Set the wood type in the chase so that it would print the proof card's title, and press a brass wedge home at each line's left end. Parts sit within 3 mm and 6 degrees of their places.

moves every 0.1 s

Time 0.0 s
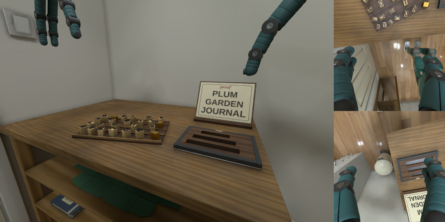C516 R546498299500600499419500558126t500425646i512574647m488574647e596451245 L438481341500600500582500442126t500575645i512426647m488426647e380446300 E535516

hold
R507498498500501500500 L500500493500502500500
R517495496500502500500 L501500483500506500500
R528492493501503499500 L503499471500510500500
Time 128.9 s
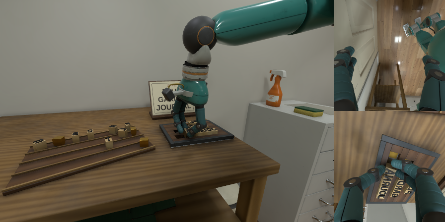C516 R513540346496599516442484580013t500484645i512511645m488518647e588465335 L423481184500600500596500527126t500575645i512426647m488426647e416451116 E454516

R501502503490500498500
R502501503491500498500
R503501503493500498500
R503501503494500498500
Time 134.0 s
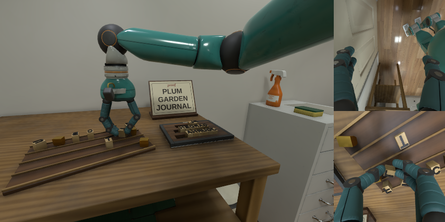C516 R466541348500600501400500492015t500484645i512514646m488517647e540490344 L423481184500600500596500527126t500575645i512426647m488426647e416451115 E454516

R504479500500503500500e503487503
R510477499501508500500
R521481498502515501500
R533489497503523502500
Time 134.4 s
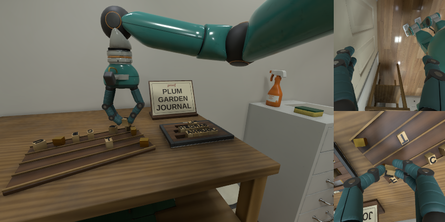C516 R471532348499600503400499504014t500484645i512513646m488517647e545485345 L423481184500600500596500527126t500575645i512426647m488426647e417451115 E454516

R542495496504532503500
R544499496505539504500
R545500496505542505500
R547502496505542506500
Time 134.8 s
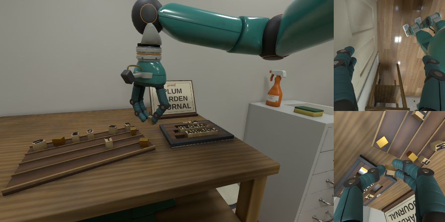C516 R490531347497599512417491555014t500484645i512513646m488517647e565481343 L423481184500600500596500527126t500575645i512426647m488426647e417451115 E454516

R545504496504536506500
R538507497502526505500
R526511498501515503500
R514515499501508501500
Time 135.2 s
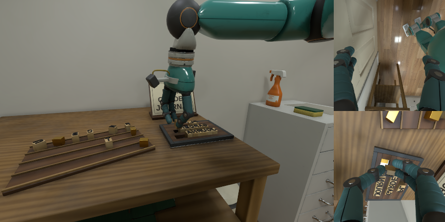C516 R506534345496598518446483582014t500484645i512513646m488517647e582472338 L423481184500600500596500527126t500575645i512426647m488426647e416451115 E454516

R506513500
R502506500500501500500
hold
R500500500
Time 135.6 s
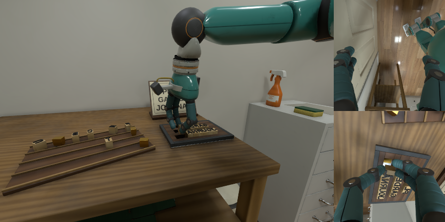C516 R508537345496598519449482584014t500484645i512513646m488517647e584473337 L423481184500600500596500527126t500575645i512426647m488426647e417451115 E454516

hold
R500503500501499501500
R500506499504498501500
R500507498505498501500
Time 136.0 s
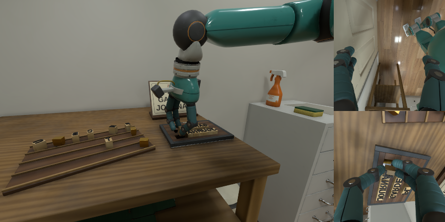C516 R508539345495597522448478582014t500484645i512513646m488517647e584473337 L423481184500600500596500527126t500575645i512426647m488426647e416451115 E454516

R500507498
R500505499
R501502498
R501501499498500500500
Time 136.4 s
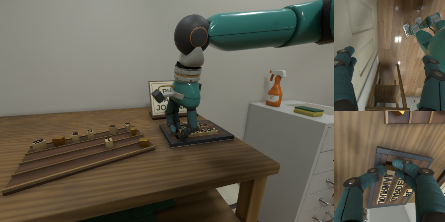C516 R508540344494597523447477582014t500484645i512513646m488517647e585474337 L423481184500600500596500527126t500575645i512426647m488426647e417451115 E454516

R501501501494500499500
R501501502491500498500
R502501503491500497500
R503502503492500497500
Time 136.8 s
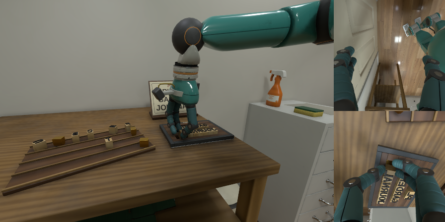C516 R508541345497599511447489584014t500484645i512513646m488518647e584474337 L423481184500600500596500527126t500575645i512426647m488426647e417451115 E454516

R503501503493500498500e498498501
R502500503495500499500
hold
hold
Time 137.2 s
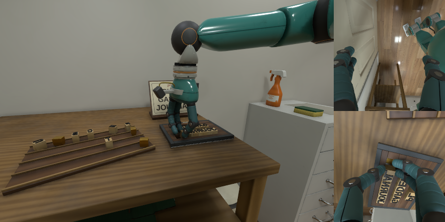C516 R509541346499600505447495584014t500484645i512513646m488517647e584473337 L423481184500600500596500527126t500575645i512426647m488426647e416451116 E454516

hold
R500500499t500501500m500497499
Rt500501500m500499500
Rt500498500i500502500m500502500
R500499499t500497500i500503500m500503500
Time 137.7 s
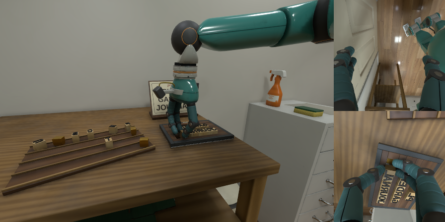C516 R509541346499600505447495584017t500483645i512514646m488519647e584473337 L423481184500600500596500527126t500575645i512426647m488426647e416451115 E454516

R499491499t500496500i500505500m500504500
R497483500500501500500i500505500m500503500
R490480499500503500500t500498500m500501500
R481482497499506500500t500498500i500503500
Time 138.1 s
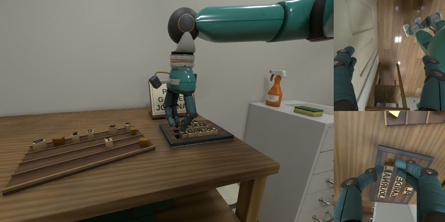C516 R506534345499600505449495586024t500479645i512519646m488522647e582472338 L423481184500600500596500527126t500575645i512426647m488426647e416451116 E454516

R467487495499510500500
R454493493499514501500
R446496491499519501500
R442496491499524501500
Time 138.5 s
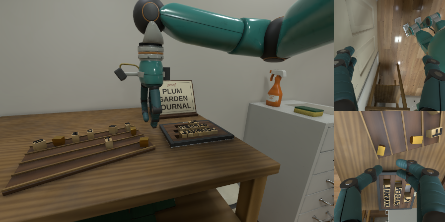C516 R486531342499600504472496596026t500478645i512520646m488522647e563483344 L423481184499600500596501527126t500575645i512426647m488426647e416451115 E454516

R441497490499529501500i500501500e437507505
R441497490498533501500e439499501
R441497491498535501500e440498496
R441499491499535501500e442495492
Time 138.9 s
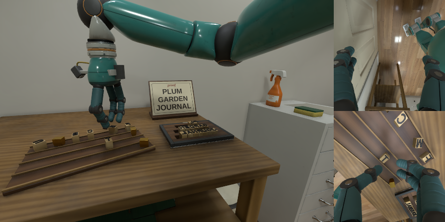C516 R460530338500600501521499598026t500478645i512521646m488522647e536485344 L423481184499600500596501527126t500575645i512426647m488426647e417451115 E454516

R441499491499533501500e443494488
R442499491499529501500
R442500491499524501500
R444500491500520501500
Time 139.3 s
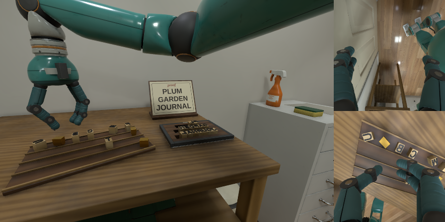C516 R434530334501600500559500581026t500478645i512521646m488522647e510483336 L423481184499600500596501527126t500575645i512426647m488426647e416451115 E454516

R453504492500515500500
R465507495500510501500
R479512498500505501500
R491514500501502501500
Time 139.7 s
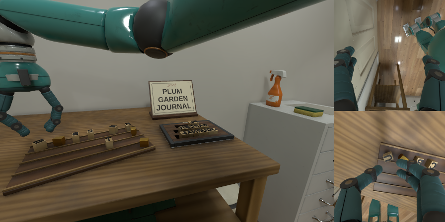C516 R421533332501600500569500573026t500478645i512521646m488522647e495482326 L423481184500600500596500527126t500575645i512426647m488426647e417451115 E454516

R497509500
hold
hold
hold
R499505500499500500500
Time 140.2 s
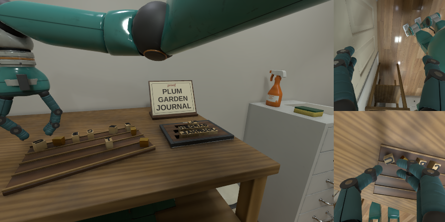C516 R420535332500600500569500572026t500478645i512521646m488522647e494483326 L423481184500600500596500527126t500575645i512426647m488426647e417451115 E454516

R499510500
R499512500
R499511500
R499509500
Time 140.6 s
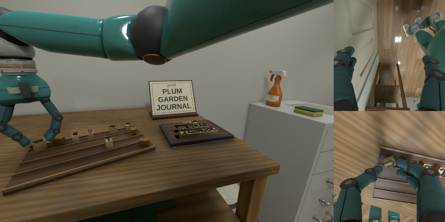C516 R420539332500600499569500572026t500478645i512521646m488522647e494485325 L423481184500600500596500527126t500575645i512426647m488426647e417451115 E454516

R500507500
R500504500
R500502500
hold
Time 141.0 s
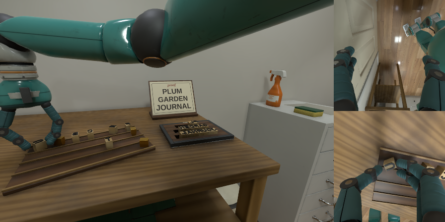C516 R420542332500600499569500572026t500478645i512521646m488522647e494486324 L423481184500600500596500527126t500575645i512426647m488426647e417451115 E454516

hold
Rt500504500i500497500m500494499
Rt500505500
Ri500496500m500494499
Rt500504500i500497501
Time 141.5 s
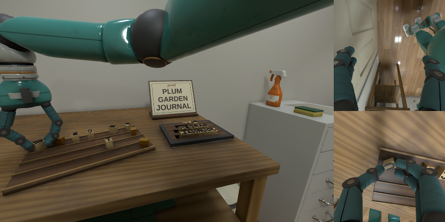C516 R420542332500600499569500572018t500482645i512519646m488517646e494486324 L423481184500600500596500527126t500575645i512426647m488426647e417451115 E454516

Ri500496501m500498500
Rt500501500i500500499
Rt500503498i500498498m500498499
hold
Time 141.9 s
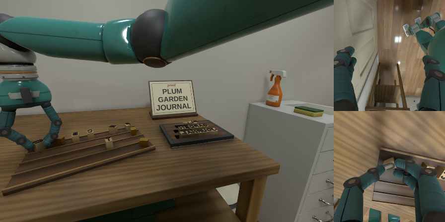C516 R420542332500600499569500572016t500483645i512518646m488515646e494486324 L423481184500600500596500527126t500575645i512426647m488426647e417451115 E454516

Rt500504498i500496499m500497499
Rt500503500
R500498500
R501490500
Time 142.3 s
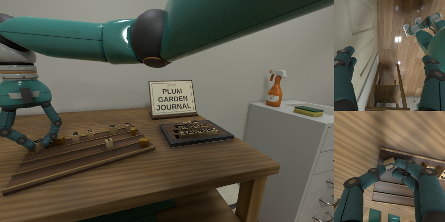C516 R420541332500600499569500572014t500484645i512519646m488512645e494486324 L423481184500600500596500527126t500575645i512426647m488426647e417451115 E454516

R502482501500499500500t500503499
R508478504499492500500i500495499
R517479507499484500500e516489515
R531485512499474500500
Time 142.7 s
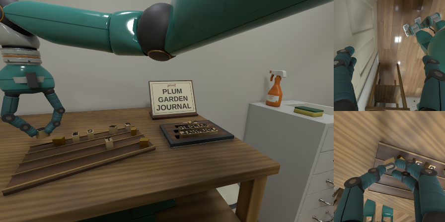C516 R424533333500600499560501580013t500485645i512519646m488512645e497482328 L423481184500600500596500527126t500575645i512426647m488426647e417451115 E454516

R543493517498466500500
R549499520497457500500
R548499520497450501500
R544499517497447501500
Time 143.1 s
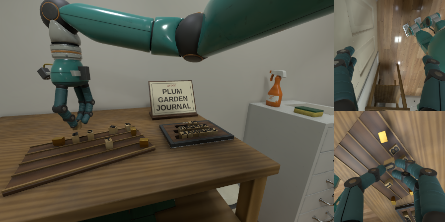C516 R443531341500600496501504600013t500485645i512518647m488512645e517483339 L423481184500600500596500527126t500575645i512426647m488426647e417451115 E454516

R539500515497447501500e537495513
R535500514497447502500
R533500514497446503500
R532500514496446503500
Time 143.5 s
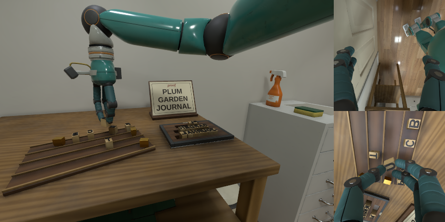C516 R460531347502600492429507570013t500485645i512518647m488512645e532481344 L423481184500600500596500527126t500575645i512426647m488426647e417451115 E454516

R531500513496447503500
R531501512497447504500
R531501513496446505500
R533500514496446505500
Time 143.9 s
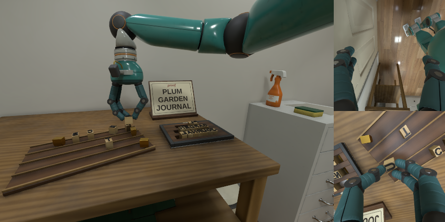C516 R473531353503599488400503497013t500485645i512518647m488512645e544480345 L423481184500600500596500527126t500575645i512426647m488426647e417451115 E454516

R534500514496447505500e530492500
R538501515496447506500e531491499
R542502517495447507500e535492497
R548502519495449507500e537491495
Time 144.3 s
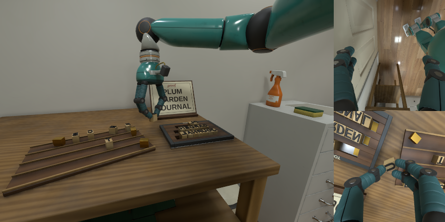C516 R490531359504599484432491427013t500485645i512518647m488512645e558477345 L423481184500600500596500527126t500575645i512426647m488426647e417451115 E454516

R552503521496452507500e538489493
R547505519497461506500
R538509515497472504500
R523512509498483502500
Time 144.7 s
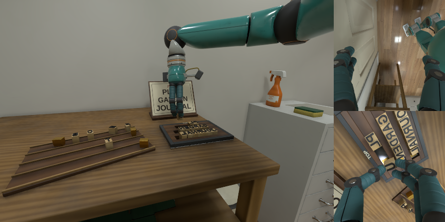C516 R510534367505598481484482403013t500485645i512518647m488512645e572473342 L423481184500600500596500527126t500575645i512426647m488426647e417451115 E454516

R511514504499491501500
R503510501
R500503500501499500500
hold
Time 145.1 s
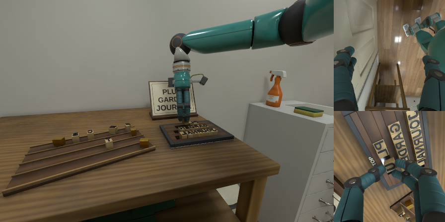C516 R513538368506598481492481402013t500485645i512518647m488512645e574474341 L423481184500600500596500527126t500575645i512426647m488426647e417451115 E454516

R500500500500500500500
hold
hold
R500499502500502499500
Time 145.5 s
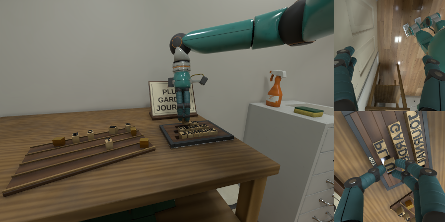C516 R513538368506598481492481402013t500485645i512518647m488512645e574474342 L423481184500600500596500527126t500575645i512426647m488426647e417451115 E454516

R500500504499504498500
R500503503499503498500
R500507501
R500507500
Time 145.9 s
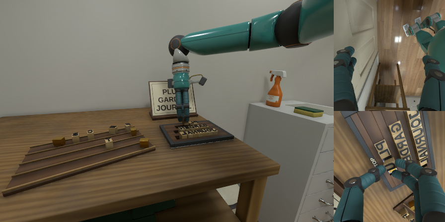C516 R513539369507598480488481403013t500485645i512518647m488512645e572475342 L423481184500600500596500527126t500575645i512426647m488426647e417451115 E454516

R500506501
R499503502
R499502502501500500500
R500501501504500501500
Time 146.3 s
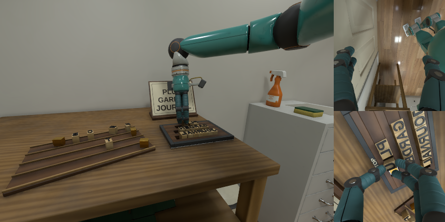C516 R513541370507598480488481402013t500485645i512518647m488512645e571476342 L423481184500600500596500527126t500575645i512426647m488426647e417451115 E454516

R502501499508500502500
R503501498510500503500
R504501498509500503500t500502499i500494498
R504501499507500502500t500501500
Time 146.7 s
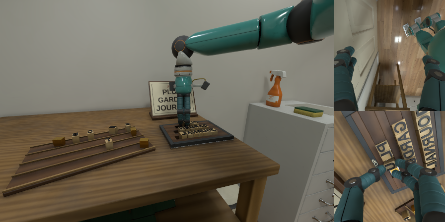C516 R514541369504600493489493401013t500485645i512519647m488512645e577473340 L423481184500600500596500527126t500575645i512426647m488426647e417451115 E454516

R503501499506500501500i500495498
R502500499504500501500
Rt500503499
hold
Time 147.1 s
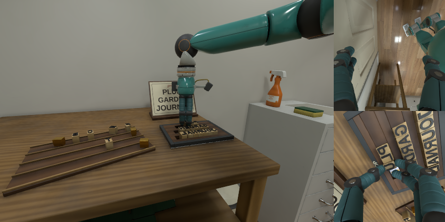C516 R515541369502600499489499401014t500484646i512518646m488512645e580471339 L423481184500600500596500527126t500575645i512426647m488426647e417451115 E454516

hold
Rt500502499i500498499
R499500501t500499500i500499500
Rt500498500i500501500m500502500
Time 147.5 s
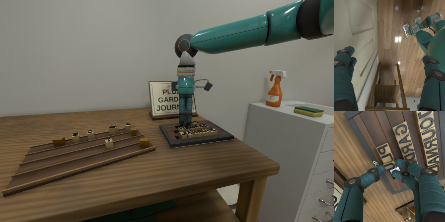C516 R515541369502600499489499401015t500483646i512518646m488512645e580471339 L423481184500600500596500527126t500575645i512426647m488426647e417451115 E454516

R500498500t500497500i500503500m500503500
R499489500500502500500t500496500i500504500m500505500
R496480499500504500500t500495500m500505500
R486479497500510500500t500497500i500501500m500505501
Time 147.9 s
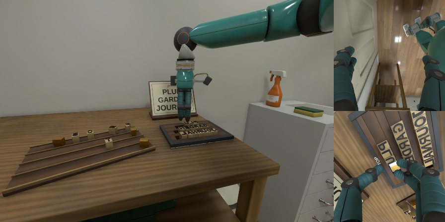C516 R513536369502600499484499401024t500478646i512522646m488517645e580470339 L423481184500600500596500527126t500575645i512426647m488426647e417451115 E454516

R475483495500518500500i500499500m500504501
R462488493500531500500m500503501
R452493491501544500500m500502501e461514512
R452496491501551500500
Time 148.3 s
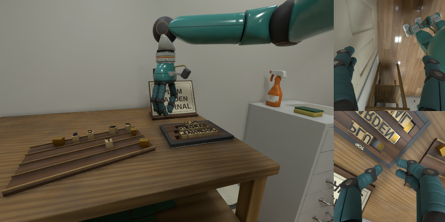C516 R496531366502600499437500423025t500478646i512521646m488520646e568474343 L423481184500600500596500527126t500575645i512426647m488426647e417451115 E454516

R456496492501554500500m500501500
R459498492501555501500
R459499492501555501500
R455499491500555501500
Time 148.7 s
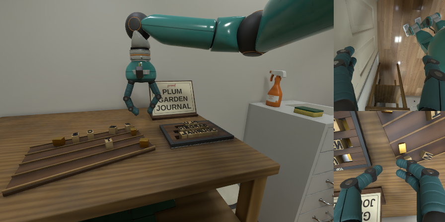C516 R477530362501600499400501494026t500478646i512521646m488521646e551479345 L423481184499600500596501527126t500575645i512426647m488426647e417451115 E454516

R451499490500552501500
R454502491501541500500
R461506493501529500500
R475512495500517501500e477504496
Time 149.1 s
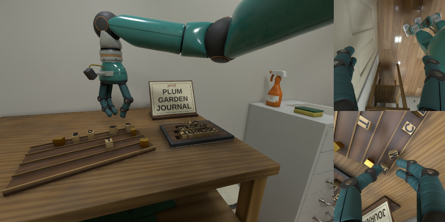C516 R460531359501600500410501544026t500478646i512521646m488521646e532483344 L423481184500600500596500527126t500575645i512426647m488426647e417451115 E454516

R488515498500509501500
R496510500
hold
hold
hold
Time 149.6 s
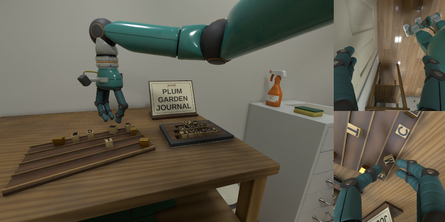C516 R457535359500600500414500551026t500478646i512521646m488521646e529484343 L423481184500600500596500527126t500575645i512426647m488426647e417451115 E454516

R500505500501499499500
R500509500501498498500
R500511500501498499500
R500511500
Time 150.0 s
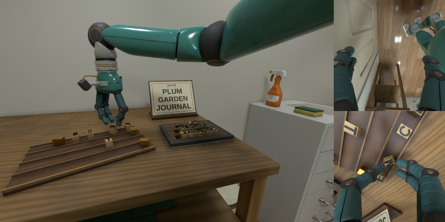C516 R457538359502600501413501549026t500478646i512521646m488521646e528485343 L423481184500600500596500527126t500575645i512426647m488426647e417451115 E454516

R500510500
R500508500
hold
hold
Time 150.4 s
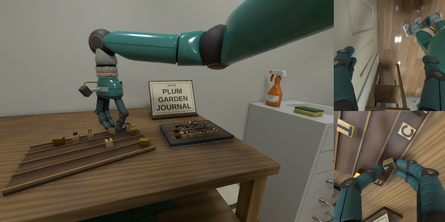C516 R457542359502600501413501549026t500478646i512521646m488521646e528487342 L423481184500600500596500527126t500575645i512426647m488426647e417451115 E454516

R500500500
hold
Rt500504500i500497500m500496500
Rt500505500i500496500
Rt500505500m500496500
Rt500504500i500496500m500496500
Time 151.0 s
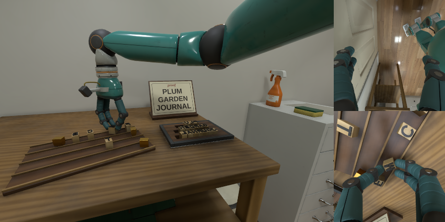C516 R457542358502600501413501549018t500482646i512518646m488517646e528487342 L423481184500600500596500527126t500575645i512426647m488426647e417451115 E454516

Rt500502499i500499500m500499500
Rt500504498i500498499m500498499
hold
Rt500504499i500496499m500498500
